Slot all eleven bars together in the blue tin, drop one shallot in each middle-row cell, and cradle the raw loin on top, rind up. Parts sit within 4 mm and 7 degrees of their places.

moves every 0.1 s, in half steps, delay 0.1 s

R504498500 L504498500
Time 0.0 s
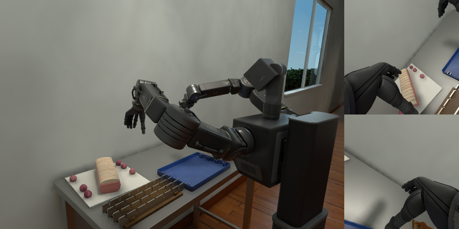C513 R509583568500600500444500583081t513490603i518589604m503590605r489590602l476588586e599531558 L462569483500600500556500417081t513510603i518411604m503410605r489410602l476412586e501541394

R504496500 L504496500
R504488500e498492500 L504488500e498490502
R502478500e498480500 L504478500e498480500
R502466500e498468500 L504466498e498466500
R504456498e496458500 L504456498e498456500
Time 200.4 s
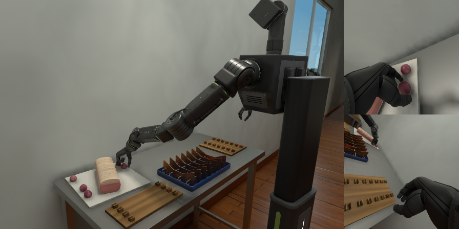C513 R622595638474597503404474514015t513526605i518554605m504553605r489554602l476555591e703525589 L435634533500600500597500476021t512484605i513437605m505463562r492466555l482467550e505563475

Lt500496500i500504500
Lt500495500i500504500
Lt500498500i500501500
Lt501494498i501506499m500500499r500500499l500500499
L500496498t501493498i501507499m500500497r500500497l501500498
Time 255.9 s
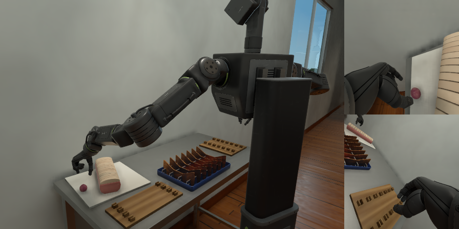C513 R614595610475597508408474530015t513526605i518554605m504553605r489554602l476555591e685526548 L402619479501600500597499476029t513489605i513431605m505464562r492466555l482467550e475550422

hold
L502502498
hold
hold
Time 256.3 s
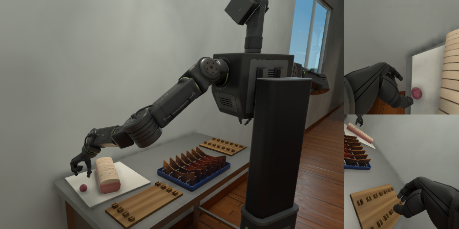C513 R614595610475597508408474530015t513526605i518554605m504553605r489554602l476555591e685526548 L402620478500600500597500476029t513489605i513431605m505464562r492466555l482467550e475551422

hold
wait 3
L502516500502498500500
L502534500
L502552500
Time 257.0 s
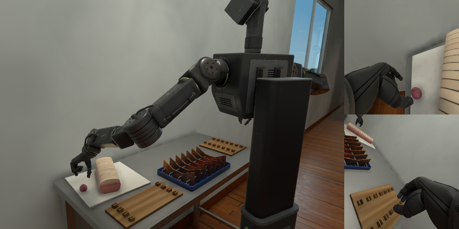C513 R614595610475597508408474530015t513526605i518554605m504553605r489554602l476555591e685526548 L402621478500600500597500477029t513489605i513431605m505464562r492466555l482467550e475552423

L502558498
L502558498
L502552498
L502534498
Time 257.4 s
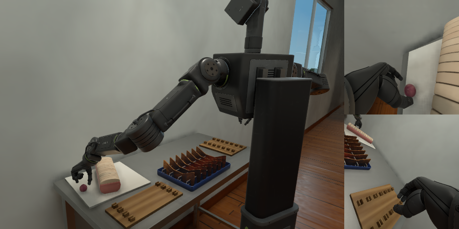C513 R614595610475597508408474530015t513526605i518554605m504553605r489554602l476555591e685526548 L402631478500600500597500477029t513489605i513431605m505464562r492466555l482467550e477558427

hold
hold
Lt500496500i500503500
Lt500494500i500505500
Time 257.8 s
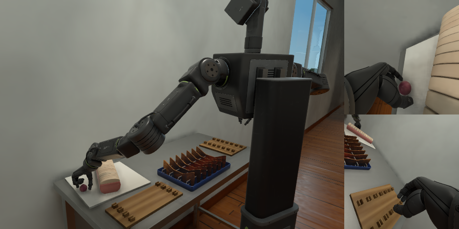C513 R614595610475597508408474530015t513526605i518554605m504553605r489554602l476555591e685526548 L402634478500600500597500477029t513489605i513432605m505464562r492466555l482467550e477559428

hold
Lt500495500i500505500
Lt500495500i500505500
Lt500495500i500505500
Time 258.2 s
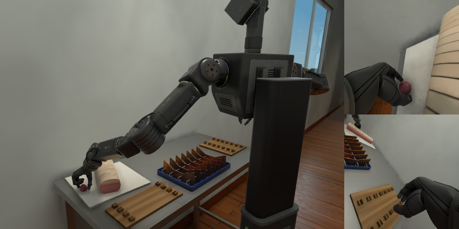C513 R614595610475597508408474530015t513526605i518554605m504553605r489554602l476555591e685526548 L402634478500600500597500477020t513483605i513437605m505464562r492466555l482467550e477559428

Lt500495500i500505500
Lt500498499i500502499
Lt500494498i501506498m500500499r500500499
Lt500492498i501508498m500500497r500500497l500500498
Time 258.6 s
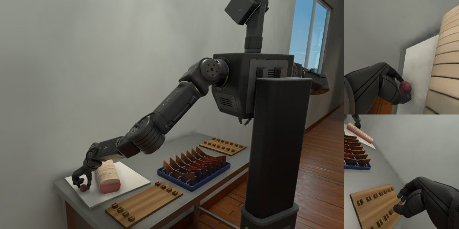C513 R614595610475597508408474530015t513526605i518554605m504553605r489554602l476555591e685526548 L402634478500600500597500477017t513481605i513440605m506464562r492466555l482467550e477559428

L500496498l501500498
L500484498m500500497e493488491
L500466498m500500497r500500498l501500498e492478483
L502446498r500500498e490468473
